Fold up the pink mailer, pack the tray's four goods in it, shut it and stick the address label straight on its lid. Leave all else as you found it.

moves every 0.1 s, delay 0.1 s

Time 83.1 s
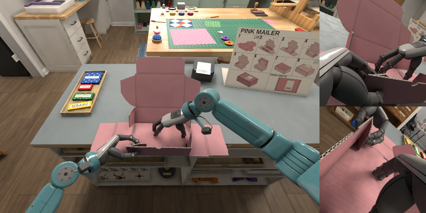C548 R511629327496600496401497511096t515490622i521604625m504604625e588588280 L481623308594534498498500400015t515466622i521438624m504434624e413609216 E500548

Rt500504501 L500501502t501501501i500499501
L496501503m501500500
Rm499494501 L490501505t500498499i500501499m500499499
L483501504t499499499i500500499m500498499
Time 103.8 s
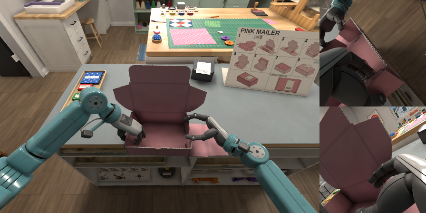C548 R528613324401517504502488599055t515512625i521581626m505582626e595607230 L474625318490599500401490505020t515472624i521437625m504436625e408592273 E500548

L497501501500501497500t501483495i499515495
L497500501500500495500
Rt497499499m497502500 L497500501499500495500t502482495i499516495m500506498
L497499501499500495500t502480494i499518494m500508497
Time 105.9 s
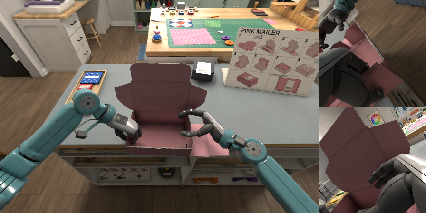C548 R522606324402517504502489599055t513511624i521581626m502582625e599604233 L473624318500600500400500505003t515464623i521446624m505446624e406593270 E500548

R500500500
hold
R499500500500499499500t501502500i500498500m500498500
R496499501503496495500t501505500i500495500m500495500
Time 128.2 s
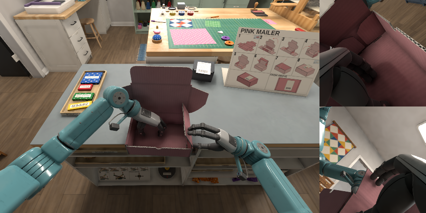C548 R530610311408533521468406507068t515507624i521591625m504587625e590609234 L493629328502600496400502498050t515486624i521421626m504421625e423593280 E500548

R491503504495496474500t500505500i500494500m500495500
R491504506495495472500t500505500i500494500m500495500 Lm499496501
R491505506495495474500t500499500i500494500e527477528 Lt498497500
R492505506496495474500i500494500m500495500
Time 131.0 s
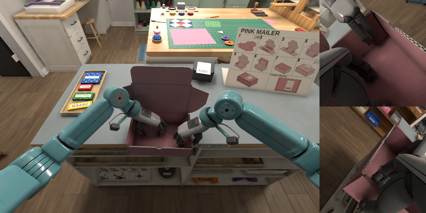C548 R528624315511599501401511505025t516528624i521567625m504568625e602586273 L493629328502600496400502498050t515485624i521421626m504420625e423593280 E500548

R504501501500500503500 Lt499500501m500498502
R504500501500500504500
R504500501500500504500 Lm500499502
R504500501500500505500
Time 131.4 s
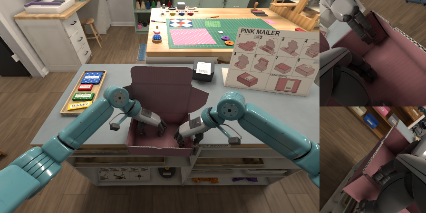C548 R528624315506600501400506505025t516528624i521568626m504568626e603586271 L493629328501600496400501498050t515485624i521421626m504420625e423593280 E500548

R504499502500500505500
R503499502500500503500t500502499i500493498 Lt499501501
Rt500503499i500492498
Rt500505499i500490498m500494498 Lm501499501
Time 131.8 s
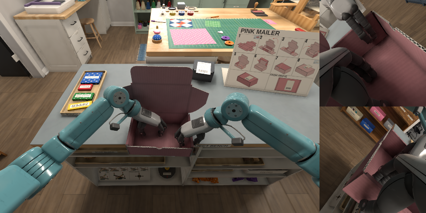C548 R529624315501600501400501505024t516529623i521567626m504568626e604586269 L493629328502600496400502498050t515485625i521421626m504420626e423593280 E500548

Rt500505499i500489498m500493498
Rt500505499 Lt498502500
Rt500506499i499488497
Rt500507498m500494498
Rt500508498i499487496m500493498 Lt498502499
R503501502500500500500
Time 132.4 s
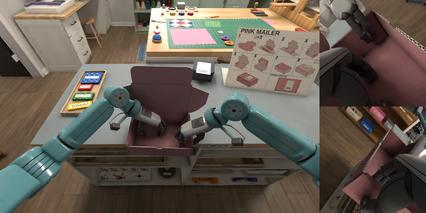C548 R529624315501600501400501505020t516532623i521566626m504567626e604586269 L493629328501600496400501498050t515485625i521421626m504420626e423593280 E500548

R503500502t501509497i500486496 Lt498502500
R503499501t501510497 Lt498502500
R503498501t501511496i499485495m500492497 Lm500500501
R503497501t501512496i499484495
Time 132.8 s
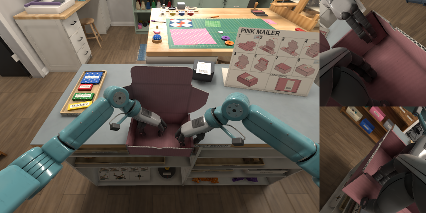C548 R529624315500600501400500505019t516532623i521566626m504567626e605586269 L493629328502600496400502498050t516485624i521421626m504420625e423593280 E500548

Rt501513496m500491497
Ri500483494
R501497501t502517494i499481494m501489496 Lt497503501
Rt502518494i499481494m501489496
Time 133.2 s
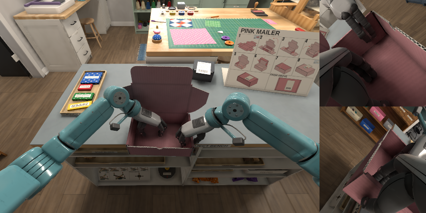C548 R529624315501600501400501505016t516534623i521563625m504564626e605586269 L493629328502600496400502498050t516485624i521421626m504420625e423593280 E500548

Rt502518493i499482494
Rt502520493i500483494m500492497
Rt502520492i499484494m500493498
Rt502521491i499485494
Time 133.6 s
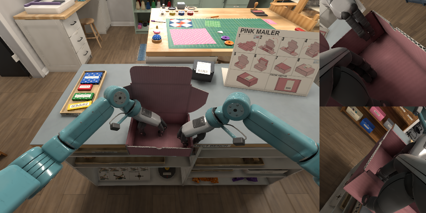C548 R529623315501600501400501505005t516537622i521556624m504557623e605586269 L493629328501600496400501498050t515486625i521421626m504421625e423593280 E500548

Rt502523490i499484493m500494498
Rt503524489i499483493m500493498
Rt503526488i499482492m500492497 Lt497503500
Rt503527487i499481492 L497505500
L498494502
L500484504499499500500
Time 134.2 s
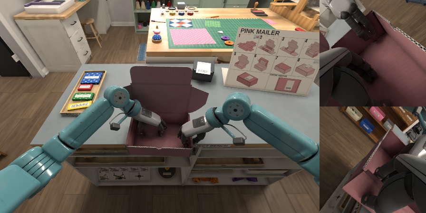C548 R529623315500600501400500505004t518537623i526555625m504556624e605586269 L493628328501600495400501498051t514486625i521421626m504421625e423593280 E500548

L503475504t501499500
L502480502500499500500t502498500
L501491501m500501499
L500498501
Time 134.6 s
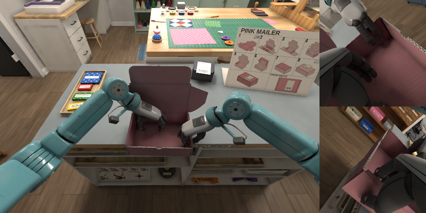C548 R529623315500600501400500505004t518537623i525554625m504556624e605585269 L494621329501600495400501497052t514487625i521421626m504420626e423590283 E500548

Lt501499500
hold
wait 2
Rt501529487i494481491m501493498 L500501499
hold
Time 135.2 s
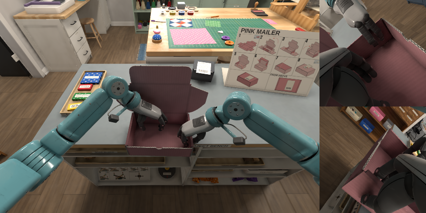C548 R529623315500600501400500505004t518537623i525554625m504556624e605586269 L494620329501600495400501496050t515486625i521421626m504421625e424590283 E500548

hold
L500500500
hold
L503498500t500497500i501504500m500503500
Rt502529486i494480490 L512493501501501499500t500495500i501505500m500505500
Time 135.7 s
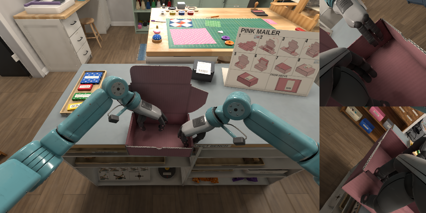C548 R529623315500600501400500505004t518537623i525555625m505556625e605586269 L494620329501600495400501496050t515486625i521421626m504421625e424590283 E500548

L522488502503501499500t500495500i500506500
L526485502503501499500t500495500i500506500m500505500
L527484502503501498500t500495500i500506500m500505500
L526485502503501498500t500495500i500506500m500505500
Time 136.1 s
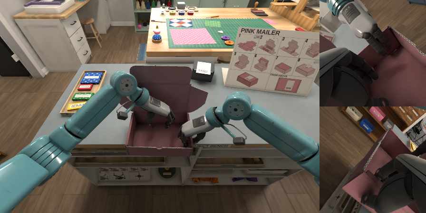C548 R529623315500600501400500505004t517537623i523555625m505556625e605586269 L503615330502600498400502498037t515480625i521428626m504427625e428589285 E500548

L526484502504502498500t500495500i500506500m500505500
L527485502504502498500t500495500i500506500m500505500
L526485502503501498500t500495500i500506500m500505500
L525487502503501499500t500494500i500506500m500505500
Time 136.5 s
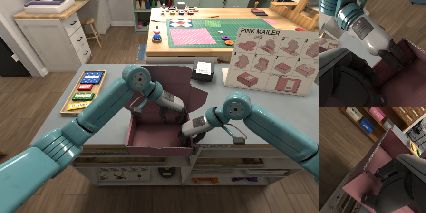C548 R529623315500600501400500505004t517537623i523555625m505556625e605586269 L514609331505600503400505500025t515474625i521436626m504434625e436586289 E500548

L525490502503501499500t500494500i500506500m500505500
L524496502502501499500t500494500i500507500m500505500
L522501503t500494500i500507500m500505500
L519505502t500494500i500507500m500505500
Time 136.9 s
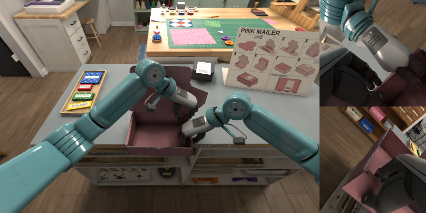C548 R529623315500600501400500505004t517537623i523555625m505556625e605586269 L525605332507600506400506502011t515467625i521443626m505440625e444583291 E500548

L516508502t500494499i500505499m500505500
L509511501t500494500m500505500e503498501
L504511501t500495500m500505500e497499501
L500507501m500502500e496500500
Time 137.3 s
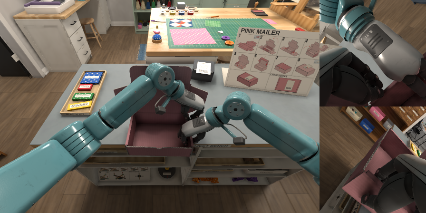C548 R529623315500600501400500505004t517537623i523555625m505556625e605586269 L530609332506600506400506502000t515461625i521449625m505446626e449581292 E500548

Lt500492497i499506498m500503499
Lt501484493i499512495m500505497
Lt502484493
Lt501494498i499506498m500501500
L499502500500499500500t501499499i499503499m500499500
L498504501i499502499m500499500
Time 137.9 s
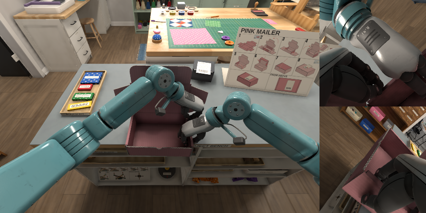C548 R529623315500600501400500505004t517537623i523555625m505556625e605586269 L531610332507600506400507502000t515457624i522450625m504450624e448581292 E500548

R500501500500500497500 L498507501i499504499
R499501500499500495500 L497509500t501496499i499506498m500501500
R499501501499499494500 L497512500
R499501501500499493500 L497515501
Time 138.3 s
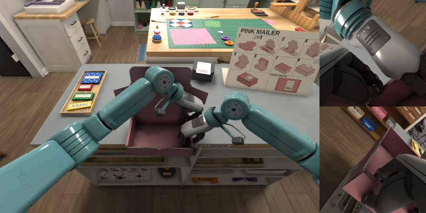C548 R529623315504600501400504505004t517537623i523555625m504556625e604585270 L530611333507600507400507501000t515457623i522449626m504449625e448582292 E500548

R499501501500499493500 L497517501
R500501501499499494500 L496520501
R500501501 Lt501497499i498507497
hold
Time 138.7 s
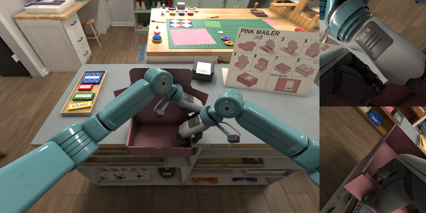C548 R529624315513599501401513504004t517537623i523555625m504556625e602585274 L530611333508599507400508501000t515456623i522449626m504448625e448583292 E500548

Lt501496499i499508497
Lt501494499i499509497m500503499
Rt502521491i497485494m500495498
Rt500507498i499496498m500499499 Lt501492498i499510496
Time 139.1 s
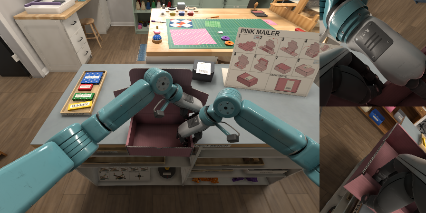C548 R529624315514599500401514504004t517537623i523555625m504556625e601585274 L530611333509599507400508502000t515456623i521448626m504448625e447583292 E500548

Rt500499500i501500500m500501500
Rt500499500i501501500m500501500 Lt502491496i499511495m500504498
Rt500498500i500501500m500501500 Lt502489496i498512495
Rt500498500i500502500m500502500 L497519502499499502500
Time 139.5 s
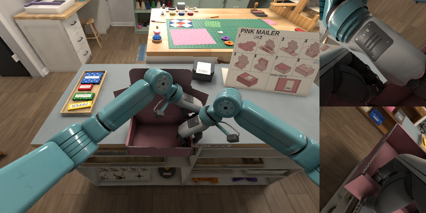C548 R529624315514599500401514503009t517534624i523558626m504558626e601585274 L530611333509599507400509502000t515456623i522450625m504448625e447583291 E500548

Rt500494500i500507500m500507500 Lt502487495i498512495m501505498
Rt499491500i499511499m500510499
Rt499493501i499508500m500508500 Lt503485494i498514494m501506498
Ri499504500
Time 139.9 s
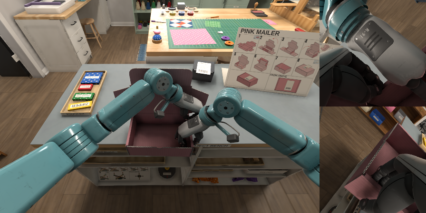C548 R529624315514599500401514503024t516528624i522566625m504566625e601585274 L530611333509599508400509501000t515456623i523450625m505448624e447583291 E500548

Ri499501500 Lt502487495i496511495m500505498
hold
L496519500t501485494i494512495m500505498
hold
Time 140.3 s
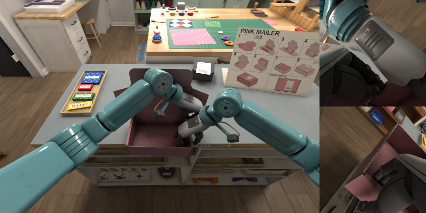C548 R529624315514599500401514503028t516525625i521568625m504568626e601585274 L530611333509599508400509501000t515456623i523450625m504448625e447583291 E500548

Lt502483493i496514494m500506497
hold
Lt502481492i496515493m500507497
hold
Lt504479491i498517492m501508497
Lt504479490
Lt504478489i498518491m501508496
R501502502
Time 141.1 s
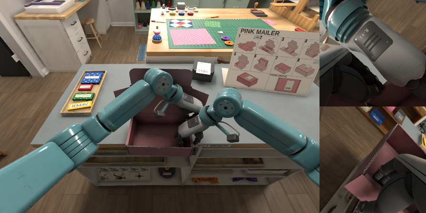C548 R529624315514599500401514503028t516525625i521568625m504568626e601585274 L530611333509599508400509501000t514456623i520450625m504448624e447583291 E500548

hold
Lt504482492i498514493m500507497
Lt503487495i498511495m500505498
Li498510496
Li497511495
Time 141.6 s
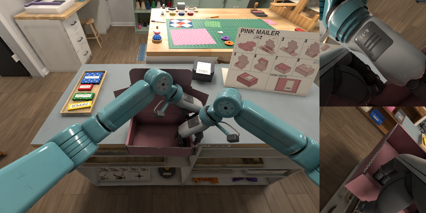C548 R529624315514599500401514503028t516525625i521568625m504568626e601585274 L530611333509599508400509501000t514456623i523451625m505448624e447583291 E500548

Rt500495500i500506500m500506500 L497509501t503493498i500505498m499500500
R500501502t500489500i500511500m500511500 L498494501t501515503i501483503m499486503
L487485497503502502500t502535503i501465502m500467502
L470482491509505501500t501542502i501462501m500465501
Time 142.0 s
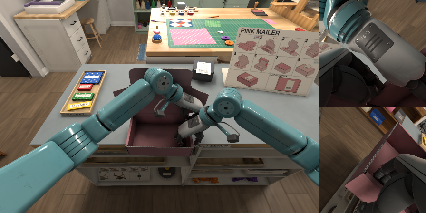C548 R529624315514599500401514503038t515521625i521574625m504574626e601585274 L530610332507600507400507501000t514457623i522447626m504445625e447582291 E500548

R500487499500500503500 L455489487513506502500t500531499i499476498m501476499
R502468500500501508500 L449497486514507503500t500516498i499486497m500486498
R510459501501504510500 L453508490513507503500
R519461500501508510500 L462520496510505502500
